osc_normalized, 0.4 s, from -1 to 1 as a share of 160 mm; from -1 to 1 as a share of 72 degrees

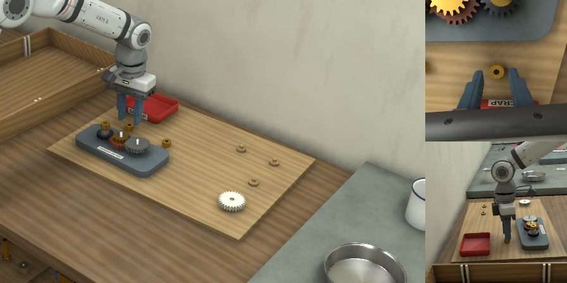R 688 -77 51, 0 0 -100, -15 99 0, 33. Base. Camera -466 -998 948, 72 43 -54, 55 -83 9

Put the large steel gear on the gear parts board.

[-0.198, -0.217, 0.232, 0.002, -0.001, -0.603, -0.25, 0.000, 0.000, 0.000]
